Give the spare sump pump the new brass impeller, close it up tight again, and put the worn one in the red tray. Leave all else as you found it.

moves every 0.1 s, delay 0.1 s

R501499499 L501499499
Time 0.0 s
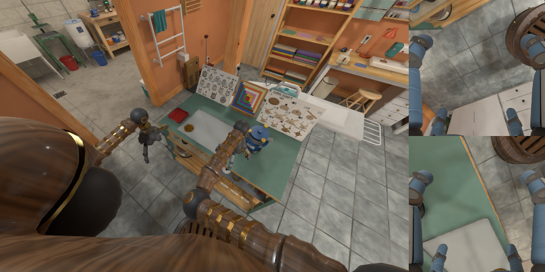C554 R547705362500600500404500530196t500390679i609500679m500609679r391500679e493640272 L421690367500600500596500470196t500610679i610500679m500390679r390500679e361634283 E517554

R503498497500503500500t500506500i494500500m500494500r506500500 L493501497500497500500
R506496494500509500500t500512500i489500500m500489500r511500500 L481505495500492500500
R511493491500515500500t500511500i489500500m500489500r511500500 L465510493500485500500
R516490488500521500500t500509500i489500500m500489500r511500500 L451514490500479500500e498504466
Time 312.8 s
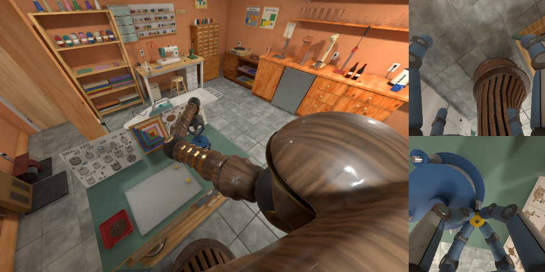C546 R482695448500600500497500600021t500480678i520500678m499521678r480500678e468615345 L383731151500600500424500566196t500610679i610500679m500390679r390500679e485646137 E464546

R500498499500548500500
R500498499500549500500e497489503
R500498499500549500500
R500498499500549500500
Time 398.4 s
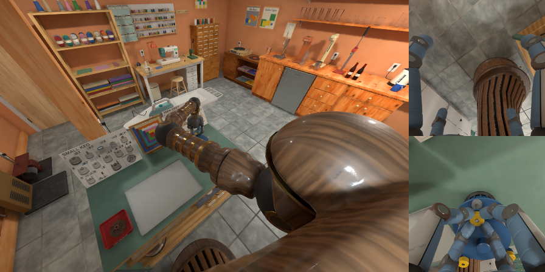C546 R483695448500600500584500446021t500479678i521499678m501520677r480501677e463598349 L383731151500600500424500566196t500610679i610500679m500390679r390500679e485646137 E464546

R501500499500513500500
hold
hold
Rt500510495i484502491m498485492r515499492
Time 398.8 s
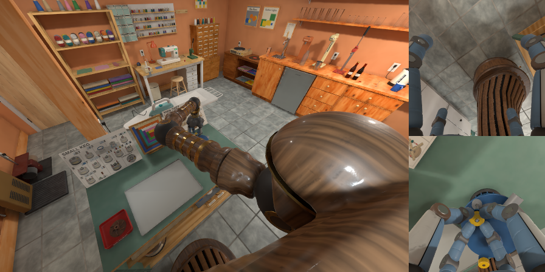C546 R483695448500600500566500425021t500479678i521499678m501520677r480501677e463597349 L383730151500600500424500566196t500610679i610500679m500390679r390500679e486646137 E464546

Rt500504498i493501497m499493497r507500497
R501499499t500499500i501500500m500501500r499500500
Rt500499500m500501500r499500500
Rt500499500i501500500m500502500r498500500
Rt500498500i501500500m500502500r498500500
Rt500496500i504500500m500504500r496500500
Rt500496499
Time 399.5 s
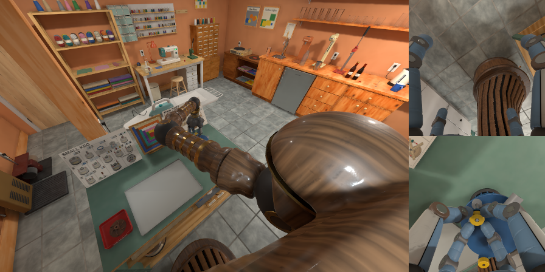C546 R483695447500600500566500425027t500476678i524498678m502523678r478501678e463597349 L383731151500600500424500566196t500610679i610500679m500390679r390500679e486646137 E464546

Rt500498500r497500500
Rt500499500i502501500m499502500r497499500
Rt500499501m499502501r497499501
R501499500t500498501i501501501m499502501
R501499500500499500500i501501501m499502501
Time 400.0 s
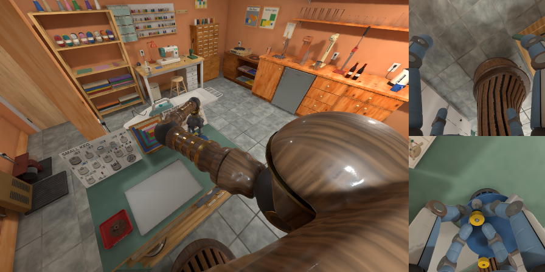C546 R483695447500600500566500425035t500473678i527499678m501527678r473500678e463597349 L383730151500600500424500566196t500610679i610500679m500390679r390500679e486646137 E464546

R501495500500491500500r499500500
R501491499500481500500
R501485499500470500500
R501481499500460500500
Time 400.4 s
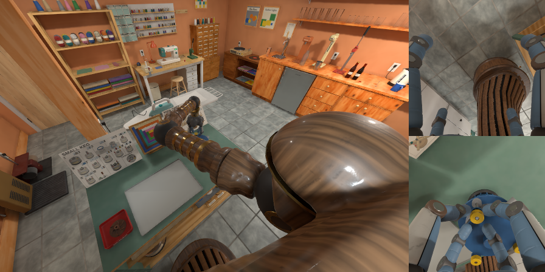C546 R482692447500600500580500439037t500471679i528500679m500528679r472500679e462597349 L383730151500600500424500566196t500610679i610500679m500390679r390500679e485646136 E464546

R501481497500456500500
R502483493500456500500
R502486490500456501500
R502490488499455500500e494501492
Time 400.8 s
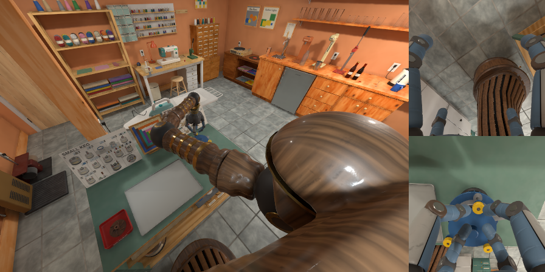C546 R483685446500600500600500501037t500471679i528500679m500528679r472500679e460597346 L383730151500600500424500566196t500610679i610500679m500390679r390500679e486646137 E464546

R502494487499455500500e494503490
R502496485500456500500e493507488
R503498483500456500500e493509487
R502498482499455500500e493510484
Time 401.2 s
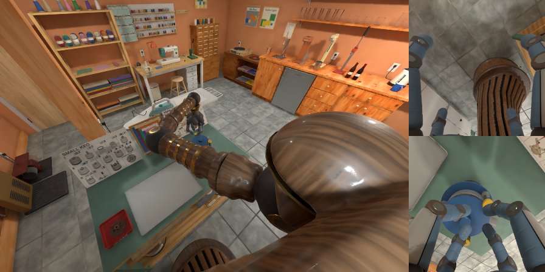C546 R483682440500600500577500564037t500471679i528500679m500528679r472500679e456599341 L383731151500600500424500566196t500610679i610500679m500390679r390500679e485646137 E464546

R502499481499455500500e494512484
R502500479499456500500e494514483
R503500479500456500500e495515482
R503500479500455500500e496516482
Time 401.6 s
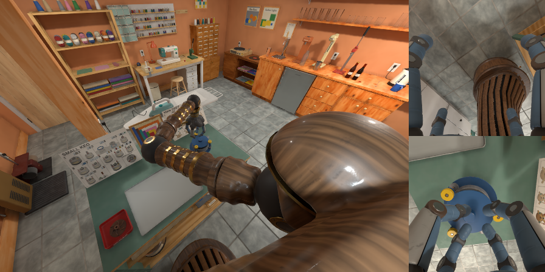C546 R483682431500600500519500598037t500471679i528500679m500528679r472500679e453604333 L383731151500600500424500566196t500610679i610500679m500390679r390500679e486646137 E464546

R502500479499454500500e497516482
R502501479499454500500e499518483
R503501481500454500500e501520483
R503502483500454499500e503521484
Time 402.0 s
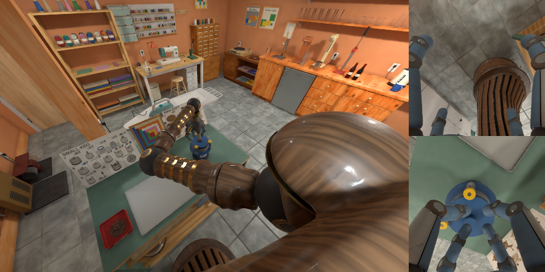C546 R484682422500600500451500587037t500471679i528500679m500528679r472500679e451612325 L383731151500600500424500566196t500610679i610500679m500390679r390500679e486646137 E464546

R502504484499453500500e505522486
R502506485499452500500e508524487
R503510488500451500500e511527487
R502515490500450500500e514528489
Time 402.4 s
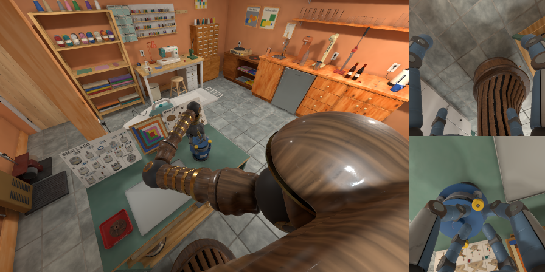C546 R484684416500600501405500532037t500471679i528500679m500528679r472500679e453622317 L383731151500600500424500566196t500610679i610500679m500390679r390500679e485646137 E464546

R502519494499449500500e518529492
R502520498499449500500e521529495
R502517499500453501500e520525497
R502511500500458501500t500501500i499500500m500499500e517520498
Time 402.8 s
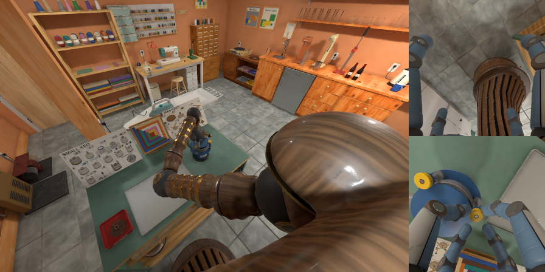C546 R484693413501600500410501457037t500471679i528500679m500528679r472500679e461635313 L383731151500600500424500566196t500610679i610500679m500390679r390500679e485646137 E464546

R502505500500467501500t500506500i493500500m500494500r505500500e513514499
R501502500500478501500t500511500i489500500m500489500r511500500e509510500
R501501500500488500500t500503499i495500498m500495498r504500499
R501501499500495500500t500506497i490500495m500490495r509500496
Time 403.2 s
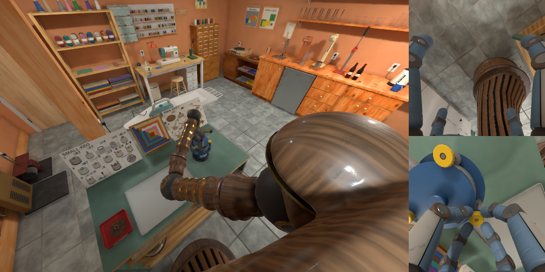C546 R484695414500600500437500423024t500478680i522500680m500522680r477500679e467642313 L383731151500600500425500566196t500610679i610500679m500390679r390500679e485646137 E464546

R501500499t500509494i487500492m500487492r512500492
Rt500510495r513500493
hold
R501498500500514500500t500511494i484499491m501484492r516500492
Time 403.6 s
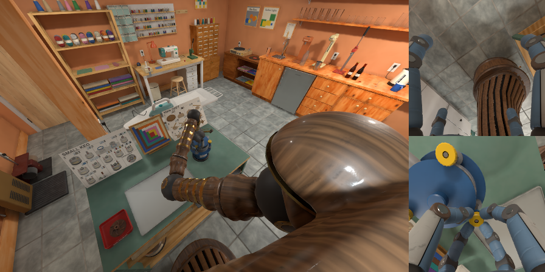C546 R484695413500600500439500421022t500479678i520500678m500520677r479500677e468643312 L383731151500600500424500566196t500610679i610500679m500390679r390500679e485646137 E464546

R501499500500536500500t500512494i483499491m501483491r517500491e485484501
R501499499500549500500i482500490r517499491
R501498499500552500500m498483491r516498491e480477501
R502498499500552500500
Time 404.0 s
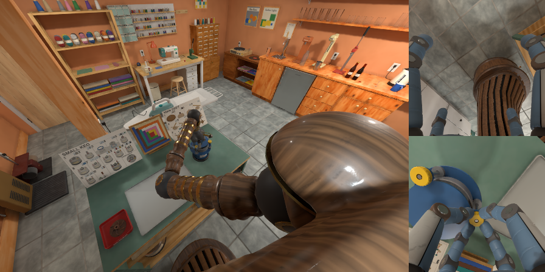C546 R484695413500600500406500465021t500479678i520499678m501519677r480501677e463637313 L383731151500600500424500566196t500610679i610500679m500390679r390500679e485646137 E464546

R502498499500552500500e483476502
R502498499500552499500
R501499499500551499500e486478504
R501498499500550500500
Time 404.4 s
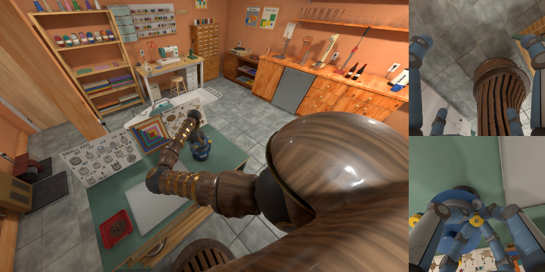C546 R484696413500600500410500543021t500480678i520499678m501520678r480501677e455628314 L383731151500600500424500566196t500610679i610500679m500390679r390500679e486646137 E464546

R501498499500550500500e488478505
R502499499500550500500t500512493r517497490
R502499499500549500500e491479505
R501498499500549500500
